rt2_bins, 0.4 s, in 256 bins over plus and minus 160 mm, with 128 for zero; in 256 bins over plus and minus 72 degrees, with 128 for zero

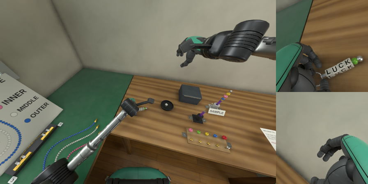R 540 -196 1085, 45 3 -89, 89 4 46, 42, tips 15 19 124, 24 75 125, 7 75 125, -10 41 66, -22 40 59. L 477 25 766, 2 -12 -99, -96 -26 1, 14, tips 18 -26 107, 18 -67 107, 6 -44 74, -10 -41 64, -22 -40 57. Base. Head 0 38. Camera 147 0 1281, 69 0 -72, 0 -100 0

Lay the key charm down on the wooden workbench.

0 128 128 128 128 128 128 145 128 128 128 128 128 128 128 128 128 128 128 128 128 128 128 134 140 169 131 120 121 218 128 128 128 128 128 128 128 128 128 128 129 129 128 128 129 128 128 128 128 128
